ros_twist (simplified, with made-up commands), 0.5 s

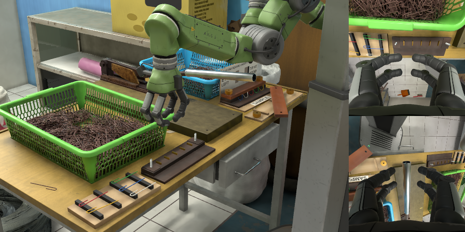R 207 105 223, -22 28 -93, -30 89 34, 48, tips 18 -32 146, 18 32 147, -18 32 147, -18 -32 147. L 85 478 141, 0 0 -100, 33 -94 0, 18, tips 18 17 131, 18 -17 130, -18 -17 130, -18 17 130. Base. Camera -819 983 621, 79 -46 -41, -51 -86 -1

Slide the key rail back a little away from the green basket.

right_twist: {linear: {x: -0.001, y: -0.001, z: 0.000}, angular: {x: 0.00, y: 0.00, z: 0.00}}
right_gripper: {position: 0.048}
right_thumb: {thumb_x: 0.000, thumb_y: 0.000, thumb_z: 0.000}
right_index: {index_x: 0.000, index_y: 0.000, index_z: 0.000}
right_middle: {middle_x: 0.000, middle_y: 0.000, middle_z: 0.000}
right_ring: {ring_x: 0.000, ring_y: 0.000, ring_z: 0.000}
left_twist: {linear: {x: 0.052, y: -0.055, z: -0.164}, angular: {x: 0.00, y: 0.00, z: 0.02}}
left_gripper: {position: 0.018}
left_thumb: {thumb_x: 0.000, thumb_y: 0.000, thumb_z: 0.000}
left_index: {index_x: 0.000, index_y: 0.000, index_z: 0.000}
left_middle: {middle_x: 0.000, middle_y: 0.000, middle_z: 0.000}
left_ring: {ring_x: 0.000, ring_y: 0.000, ring_z: 0.000}
cmd_vel: {linear: {x: 0.000, y: 0.000}, angular: {z: 0.000}}
